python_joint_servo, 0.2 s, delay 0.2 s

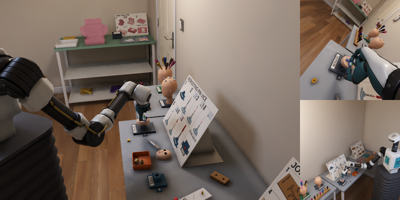R joints 28 11 81 32 -72 -33, 590 -248 93, 9 3 -100, 85 52 9, 12, tips 17 28 106, 18 66 108, 7 44 69, -10 41 61, -21 39 55. Torso joints 414. Base. Camera -492 -878 778, 80 42 -42, 45 -89 -4
arm.servo_j([0.488, 0.195, 1.414, 0.564, -1.261, -0.583])
arm.gripper.move(0.012)
arm.move_thumb(0.017, 0.028, 0.106)
arm.move_index(0.018, 0.066, 0.108)
arm.move_middle(0.007, 0.044, 0.069)
arm.move_ring(-0.010, 0.041, 0.061)
arm.move_little(-0.021, 0.039, 0.055)
torso.move(0.414)
base.move(0.000, 0.000, 0.000)

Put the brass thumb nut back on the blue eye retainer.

arm.servo_j([0.261, 0.212, 1.720, 0.586, -1.367, -0.540])
arm.gripper.move(0.013)
arm.move_thumb(0.018, 0.028, 0.106)
arm.move_index(0.018, 0.067, 0.108)
arm.move_middle(0.007, 0.044, 0.074)
arm.move_ring(-0.010, 0.040, 0.065)
arm.move_little(-0.021, 0.040, 0.058)
